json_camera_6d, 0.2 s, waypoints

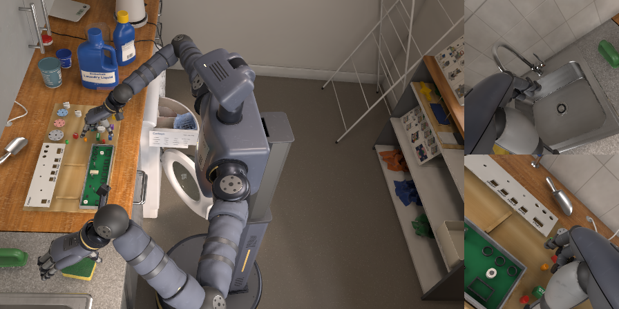R -538 -78 1767, -16 69 71, -96 6 -28, 68, tips 15 -10 124, 15 103 125, 6 43 74, -10 40 66, -21 39 60. L -384 259 1074, -13 64 76, 98 -5 21, 96, tips 15 12 123, 21 -106 124, 4 -106 125, -13 -107 122, -28 -104 102. Base. Camera 1431, 13 -64 -76
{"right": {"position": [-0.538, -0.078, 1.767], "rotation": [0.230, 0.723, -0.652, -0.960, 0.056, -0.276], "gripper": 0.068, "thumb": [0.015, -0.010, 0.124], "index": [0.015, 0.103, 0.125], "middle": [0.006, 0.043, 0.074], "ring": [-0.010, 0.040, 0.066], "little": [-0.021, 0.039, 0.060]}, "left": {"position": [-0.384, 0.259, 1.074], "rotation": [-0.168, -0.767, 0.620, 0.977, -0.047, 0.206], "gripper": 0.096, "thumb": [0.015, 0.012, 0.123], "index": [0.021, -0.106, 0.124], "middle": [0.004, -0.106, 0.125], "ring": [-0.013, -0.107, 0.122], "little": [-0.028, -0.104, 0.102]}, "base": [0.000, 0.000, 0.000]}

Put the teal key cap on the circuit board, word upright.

{"right": {"position": [-0.545, -0.091, 1.777], "rotation": [-0.065, 0.720, -0.691, -0.986, -0.153, -0.067], "gripper": 0.048, "thumb": [0.015, 0.004, 0.124], "index": [0.015, 0.091, 0.126], "middle": [0.006, 0.043, 0.074], "ring": [-0.010, 0.040, 0.066], "little": [-0.021, 0.039, 0.059]}, "left": {"position": [-0.384, 0.259, 1.074], "rotation": [-0.168, -0.767, 0.620, 0.977, -0.047, 0.206], "gripper": 0.096, "thumb": [0.015, 0.012, 0.123], "index": [0.021, -0.106, 0.124], "middle": [0.004, -0.106, 0.125], "ring": [-0.013, -0.107, 0.122], "little": [-0.028, -0.104, 0.102]}, "base": [0.000, 0.000, 0.000]}
